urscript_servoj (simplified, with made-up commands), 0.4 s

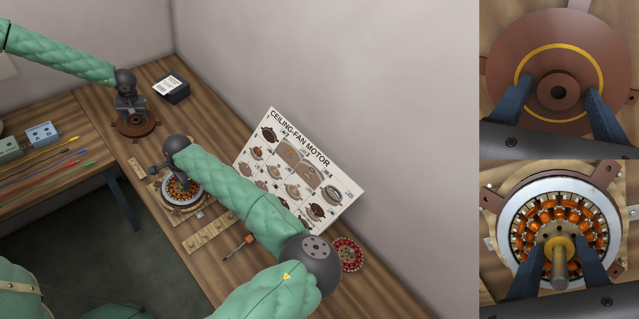R joints 77 2 -108 94 -105 73 -85, 586 250 899, 0 0 -100, -2 100 0, 38. L joints 79 79 -115 98 -99 55 -98, 595 649 853, 0 0 -100, -86 50 0, 62. Torso joints 846. Base. Camera 370 -218 1801, 41 40 -82, 79 -60 10
right: servoj([1.3462, 0.0392, -1.8840, 1.6402, -1.8324, 1.2738, -1.4849])
right: rq_move(166)
left: servoj([1.3744, 1.3783, -1.9992, 1.7146, -1.7219, 0.9631, -1.7067])
left: rq_move(112)
set_torso([0.846])
set_base([0.000, 0.000, 0.0000])

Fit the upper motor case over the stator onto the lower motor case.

right: rq_move(156)
left: servoj([1.3749, 1.3783, -1.9986, 1.7147, -1.7199, 0.9645, -1.7078])
left: rq_move(205)
set_base([0.000, 0.000, -0.0002])
